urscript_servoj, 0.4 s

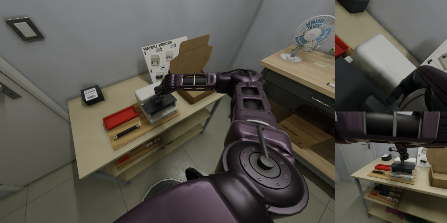R joints 77 59 -93 105 49 -54 57, 539 -231 147, 0 0 -100, 100 6 0, 16, tips 13 19 104, 12 57 106, 6 37 63, -8 34 56, -18 33 50. Torso joints 714. Camera 115 -40 627, 53 -31 -79, -50 -86 0
servoj([1.3458, 1.0357, -1.6189, 1.8321, 0.8481, -0.9444, 0.9885])
rq_move(206)
set_thumb([0.013, 0.019, 0.104])
set_index([0.012, 0.057, 0.106])
set_middle([0.006, 0.037, 0.063])
set_ring([-0.008, 0.034, 0.056])
set_little([-0.018, 0.033, 0.050])
set_torso([0.714])

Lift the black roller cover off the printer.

servoj([1.3153, 1.0267, -1.6225, 1.8150, 0.8231, -0.9183, 0.9982])
rq_move(239)
set_thumb([0.013, 0.025, 0.105])
set_index([0.014, 0.048, 0.106])
set_little([-0.017, 0.033, 0.050])
